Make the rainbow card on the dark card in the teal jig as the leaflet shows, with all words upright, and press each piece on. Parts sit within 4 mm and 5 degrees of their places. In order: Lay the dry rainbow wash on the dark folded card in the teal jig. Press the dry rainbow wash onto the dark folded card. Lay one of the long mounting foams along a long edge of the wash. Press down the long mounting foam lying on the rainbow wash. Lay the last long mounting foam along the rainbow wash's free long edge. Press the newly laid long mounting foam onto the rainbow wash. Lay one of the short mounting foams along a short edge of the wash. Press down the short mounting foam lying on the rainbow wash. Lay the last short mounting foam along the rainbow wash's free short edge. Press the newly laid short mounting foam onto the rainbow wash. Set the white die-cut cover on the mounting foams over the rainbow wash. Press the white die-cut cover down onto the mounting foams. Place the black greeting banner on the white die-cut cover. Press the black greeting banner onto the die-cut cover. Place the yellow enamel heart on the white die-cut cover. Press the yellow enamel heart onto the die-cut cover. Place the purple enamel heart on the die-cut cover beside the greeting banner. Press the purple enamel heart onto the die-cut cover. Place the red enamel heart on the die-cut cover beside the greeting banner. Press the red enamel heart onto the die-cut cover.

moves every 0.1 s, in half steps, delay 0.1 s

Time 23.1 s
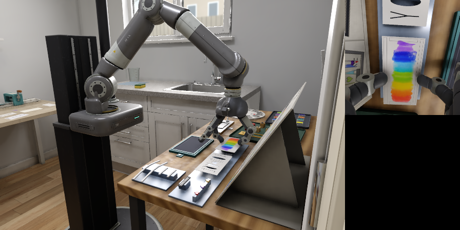C516 R551587464501600500414501551053t500461664i530608670m500537667r470608670e479463506

R473476506
R448484513
R425492520
R405496524
R395500526
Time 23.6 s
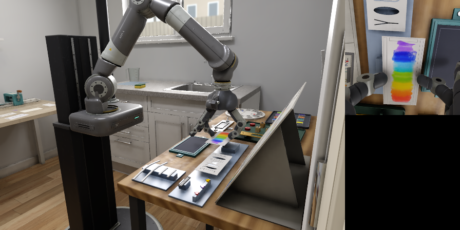C516 R538583468501600499414501551053t500461664i530608670m500537667r470608670e465454508

R401508525
R417516522
R444524514
R469530507
R486526502
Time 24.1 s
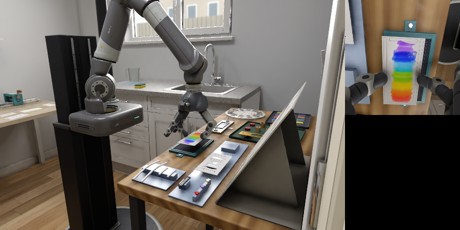C516 R516587474501600499414501551053t500461664i530608670m500537667r470608670e453449508

R496518501
hold
hold
hold
R501500502
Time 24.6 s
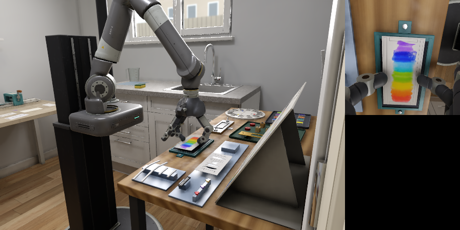C516 R515590474501600500414501551053t500461664i530608670m500537667r470608670e455450508

R504502505
R505502511
R506502513501500502500
R505504511
R504504505
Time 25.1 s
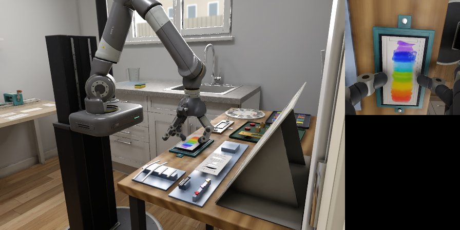C516 R516591476500600500414500551053t500461664i530608670m500537667r470608670e456450509

R501502502
R498502501
hold
R500502500
hold
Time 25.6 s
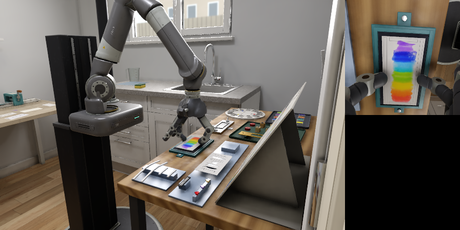C516 R516592477500600500414500551053t500461664i530608670m500537667r470608670e457450509

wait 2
R500498500i500507495r500507495
Rt500500499m500499499
R500498500t500499500i500515488m500501499r500515488
R500498500t500498500i500512491m500502499r500512491
Rm500503500
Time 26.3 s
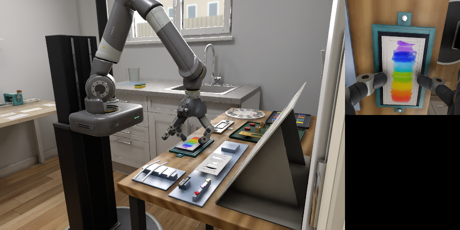C516 R516591477500600500414500551054t500460664i530616664m500537666r470616664e457450509

hold
Ri500505495r500505495
hold
hold
Rm500499500
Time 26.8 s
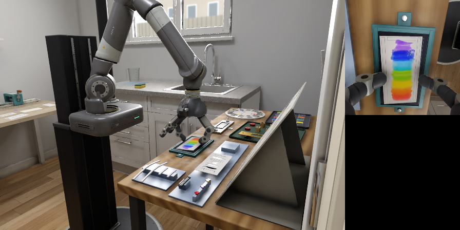C516 R516591477500600500414500551057t500459664i530624657m500539667r470624657e457450509

Rt500502498
R501500498t500503498i500497503m500496499r500497503
R503502497t500503499i500495504r500495504
R505504496i500494505r500494505
Ri500492506r500492506
R503502497
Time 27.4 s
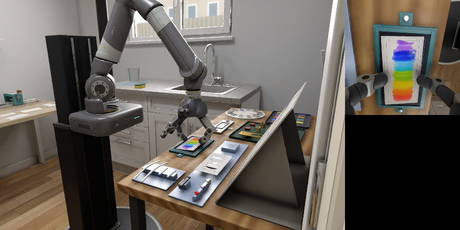C516 R517592476500600500414500551051t500462663i530619661m500536666r470619661e458451509

Ri500494504r500494504
Rt500501499i500495504m500499499r500495504
Ri500496503r500496503
hold
hold
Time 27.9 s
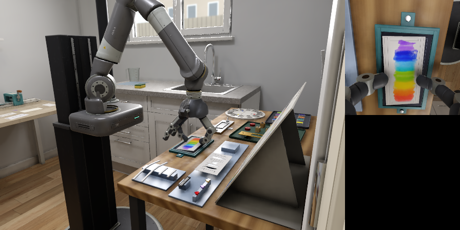C516 R517592476500600500414500551049t500463662i530612667m500535665r470612667e458451509

Re500502508
R498502501499500498500
R499506502
R498506501499500496500e503500512
R500504500e503500516
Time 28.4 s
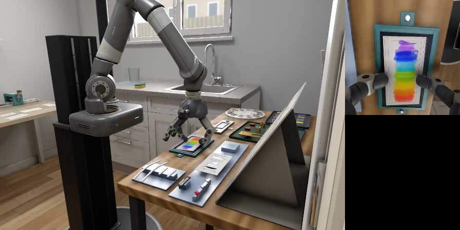C516 R517593476501600500414501551049t500463662i530611667m500535665r470611667e458451511

R501502502e501502510
Re501500504
Rt500500499
hold
Rm500499499
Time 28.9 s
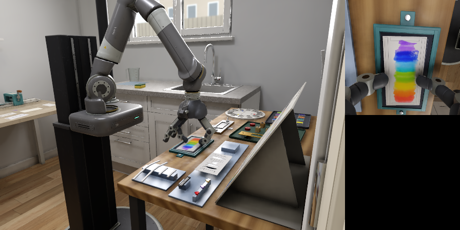C516 R517593476502600499414502551049t500462661i530611667m500535664r470611667e459451512

hold
R500500500498500499500t500501500i500503498m500501501r500503498
R502496499t500499503i500509493m500504503r500509493e498500509
R504496499t500497503i500512491m500506504r500512491e501502512
R504496499t500496504i500510492r500510492e503502510
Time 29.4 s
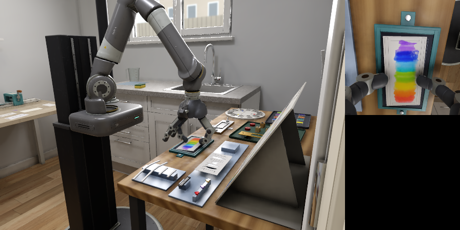C516 R517592476502600498414503551052t500461663i530618662m500536666r470618662e459451514

R503496497i500507495m500504503r500507495e501500504
R501494498
R501492498
R500492500
R500492500m500499500
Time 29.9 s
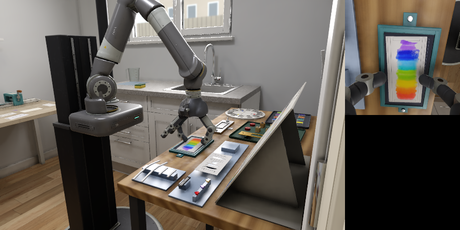C516 R518591476502600498414503551059t500458666i530625657m500541669r470625657e458451514

R500492500m500499499
R500494500
hold
hold
R498500501502500501500t500502498m500496494
R494500502t500511492m500488492
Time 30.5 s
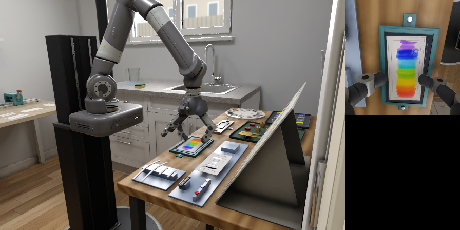C516 R518590476502600498414503551058t500458666i530625657m500539668r470625657e457451514

R495502504501500504500t500511493
R495504504m500490497
R496506501501500502500t500505498m500489499
R498508499m500489500
R500508500t500503500m500495500
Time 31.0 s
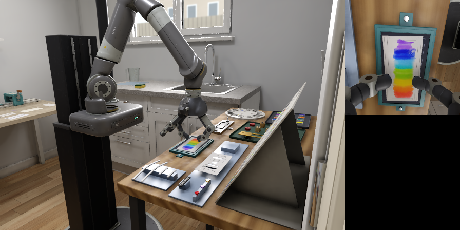C516 R516591476500600500414500551030t500470657i530625657m500523660r470625657e458451514

R500508500t500505501m500496500
R500508500t500505500
R500508500t500505500m500498500
R500508500t500505500
R500508500t500505500
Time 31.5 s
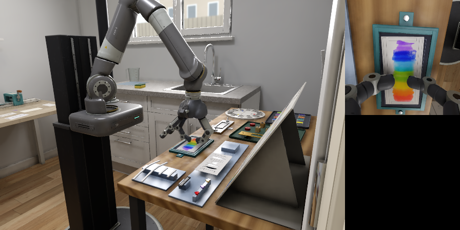C516 R516593476500600500414500551019t500476658i530625657m500517660r470625657e460452514

R500510500t500505500
R500510500t500500499i500499501m500497499r500499501
R500510500t500502498i500496503m500494497r500496503
R498512501t500503498i500493506m500491496r500493506
R498512501t500504499i500493506m500492497r500493506
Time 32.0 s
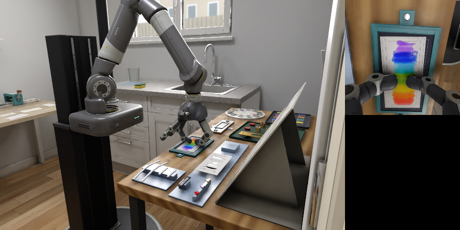C516 R517595476500600499414500551010t500480656i530622659m500514658r470622659e462453514

R496512501i500492506m500496499r500492506
Ri500492506m500500501r500492506
Rt500500503i500492506m500504502r500492506
Rt500499503i500492505m500505503r500492505
Rm500506503
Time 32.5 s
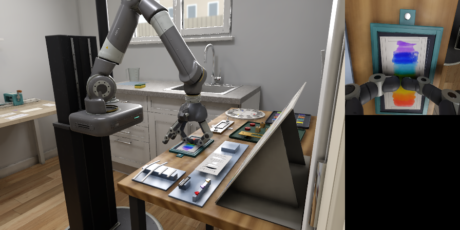C516 R517596476501600499414501551001t500484654i530611668m500508656r470611668e462453514

R496506501t500498503i500499501r500499501
R496490501t500497503i500506496m500506503r500506496
R496468499t500496503i500512491m500507503r500512491
R496442493t500496502i500512491m500506502r500512491
R491430482i500512490r500512490
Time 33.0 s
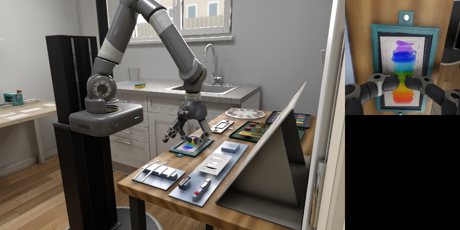C516 R516591476500600500414500551010t500482657i530615665m500515659r470615665e456450513

R475450457
R462478434
R450496413i500502498r500502498
R442500400
R438500395500500500500
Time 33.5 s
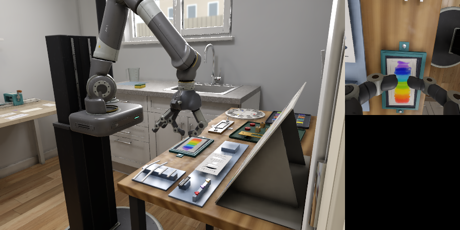C516 R506582459500600500414500551016t500479658i530624657m500518660r470624657e449448506

R438500393
R438502393
R438502395
R443504404
R451510416
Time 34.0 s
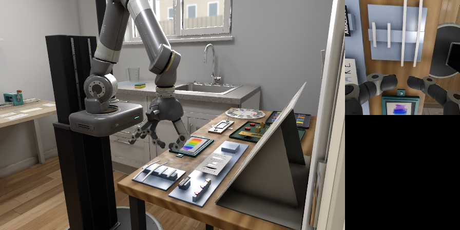C516 R489582430500600500414500551016t500479658i530624657m500518660r470624657e455450496

R466510439
R479506464
R492502486
hold
R500500500
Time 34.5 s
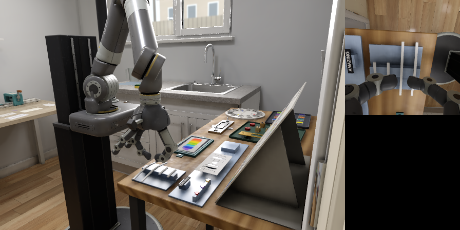C516 R482584418500600500414500551016t500479658i530624657m500518660r470624657e458452491

hold
R500502500
R501506504
R502512506
R504522507
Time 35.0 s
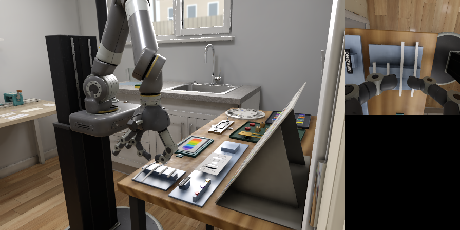C516 R482585419500600500414500551016t500479658i530624657m500518660r470624657e459453491

R504530507
R504526505
R501518502
R501510502
R502506499
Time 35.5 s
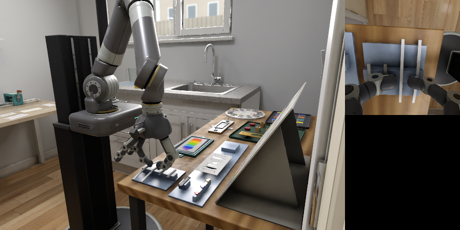C516 R483591420500600500414500551016t500479658i530624657m500518660r470624657e463455489

R500502500
hold
hold
hold
Rt500505500m500495500
R500502500
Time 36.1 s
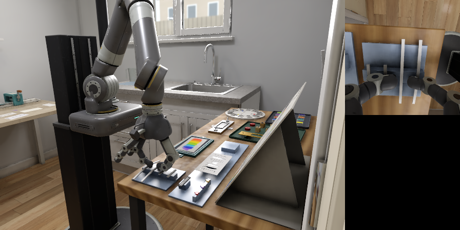C516 R483591420500600500414500551016t500479658i530624657m500518660r470624657e463455489

Rt500505500
R500502500t500504500m500495500
R500502500t500503500m500495500
Rt500503500
Rt500504500m500495500
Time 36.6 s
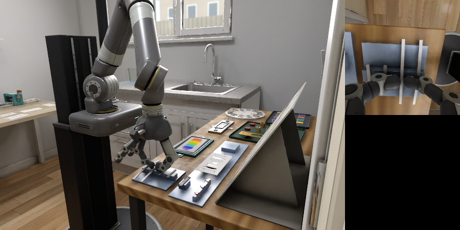C516 R483592420500600500414500551002t500485658i530624657m500511660r470624657e463455489

Rt500504500
Rt500504500
Rt500501499i500499501m500498499r500499501
Rt500501498i500496504m500497497r500496504
Ri500495505r500495505
Rt500502498i500493506m500496498r500493506
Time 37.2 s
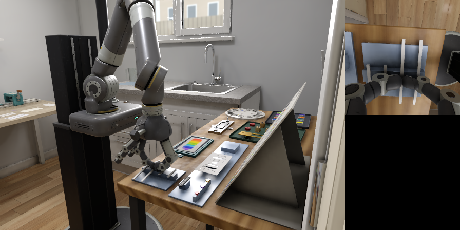C516 R483592420500600500414500551000t500487658i530622659m500509660r470622659e463455489

Ri500493505r500493505
Ri500496503r500496503
R500498500i500495503r500495503
R500490500i500495503r500495503
R500480500
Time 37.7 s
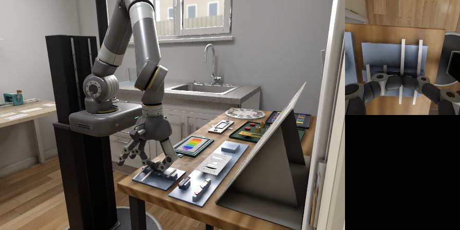C516 R483591420500600500414500551000t500487658i530613666m500509660r470613666e463455489

R502468506
R506462513
R514470533
R524486555
R533496578500498500500
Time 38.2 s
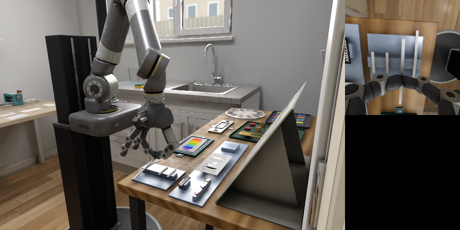C516 R486584427500600500414500551000t500487658i530611667m500509660r470611667e455450496

R542498594
R544498602
R543500604
R543502604
R544500602
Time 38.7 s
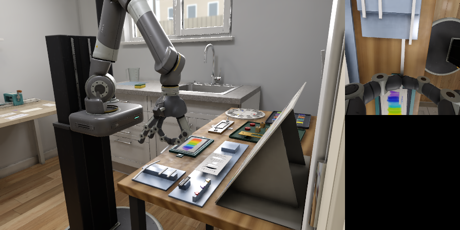C516 R498584455500600499414501550000t500487658i530611667m500509660r470611667e446447506

R544500600502498499500
R541500597
R533502578
R525508557
R514520533
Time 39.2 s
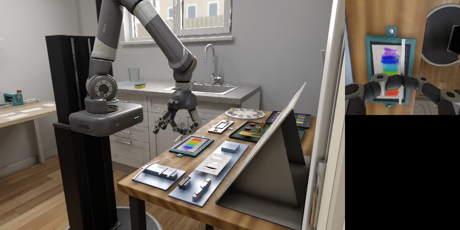C516 R508584479500600499413500550000t500487658i530611667m500509660r470611667e445446511

R506532515
R501536504
R500536500
R499526498
R499516498
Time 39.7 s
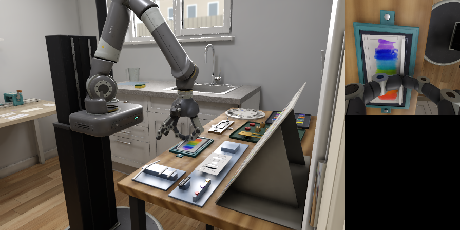C516 R509593480500600500413500550000t500487658i530611667m500509660r470611667e454449514

R498508501
R500504500
R500502500
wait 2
R500500500t500501500m500498499
R500496500t500501500m500499500
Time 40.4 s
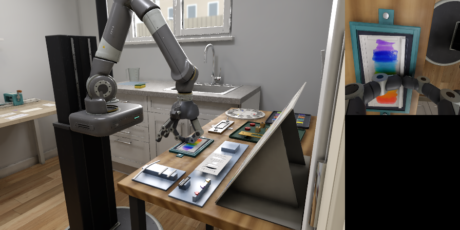C516 R509594481500600500413500550000t500487658i530611667m500508660r470611667e455450514

R500492500t500498500m500502500
R501490498t500494500i500504497m500507500r500504497
R508494493498500499500i500509494m500508500r500509494
R516498491497500497500i500510493r500510493
R517500493499500496500i500508494r500508494
